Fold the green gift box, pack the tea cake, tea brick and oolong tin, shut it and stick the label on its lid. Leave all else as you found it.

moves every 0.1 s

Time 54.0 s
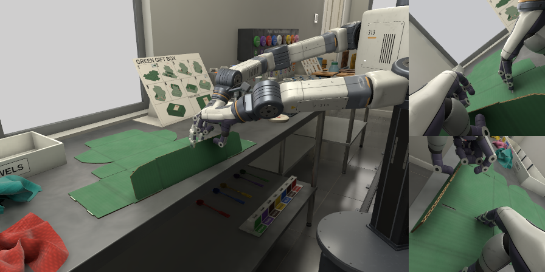C519 R505585475507599488420499440096t517491623i521606624m503609625r487608621l472605602e573526557 L498572444461590521579544457024t517480605i516425608m506456575r490460566l479461560e614530413

Rr500497501 L474518508504499506500
Rt497501500m500508499 L478522508503499504500
Rr501497501 L483522508t500501500
Rm500507500r501496501 L489518506
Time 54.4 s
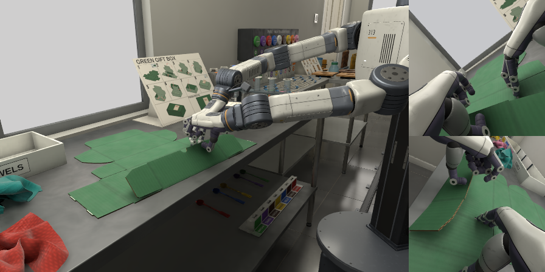C519 R505585475507599488420499440096t517491623i521606624m503609625r487608621l472605602e573526557 L491576447456586524576550460024t518479605i516425608m506456575r490460566l479461560e609535424

L493513504t499502501
R500521500502499496500t497500500m501505500r500496502 L496496501
Rm502504500 L500478497499501499500t499502501e507486476
Rt497501500 L509468491498505498500e511478468
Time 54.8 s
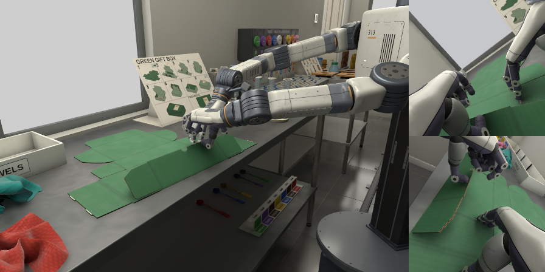C519 R505585475506599488419498441096t517491623i521606624m503609625r489606622l472605602e573526557 L491571447456587523576550459026t516481606i516425608m506456575r490460566l479461560e609533421

Rt496502500m501505500r499498501 L520469483497509495500t500501500
Rm501504500r498498501 L527479479496513493500
L529487478494515491500
Rt495502500m502503500r498498501 L530492478494516490500
